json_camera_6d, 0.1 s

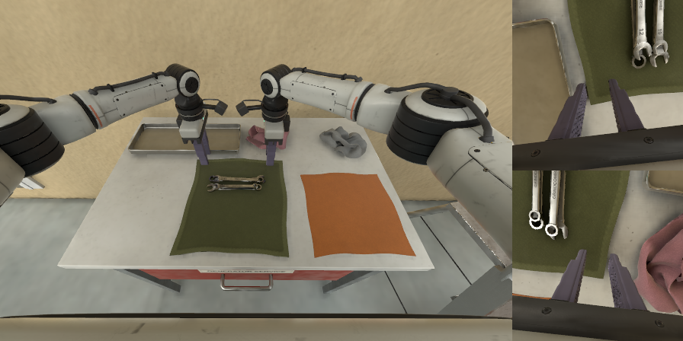R 46 -45 655, -1 62 79, 0 -79 62, 35. L -169 -47 657, 0 62 78, 0 78 -62, 35. Base. Head 0 52. Camera 1331, 0 -62 -79
{"right": {"position": [0.046, -0.045, 0.655], "rotation": [-1.000, -0.007, -0.002, 0.005, -0.788, 0.615], "gripper": 0.035}, "left": {"position": [-0.169, -0.047, 0.657], "rotation": [1.000, 0.001, -0.006, -0.005, 0.783, -0.622], "gripper": 0.035}, "base": [0.000, 0.000, 0.000], "head": [0.002, 0.907]}

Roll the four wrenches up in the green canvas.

{"right": {"position": [0.045, -0.037, 0.671], "rotation": [-1.000, -0.009, -0.003, 0.005, -0.791, 0.612], "gripper": 0.035}, "left": {"position": [-0.169, -0.038, 0.671], "rotation": [1.000, 0.001, -0.006, -0.005, 0.785, -0.620], "gripper": 0.035}, "base": [0.000, 0.000, 0.000], "head": [0.002, 0.908]}
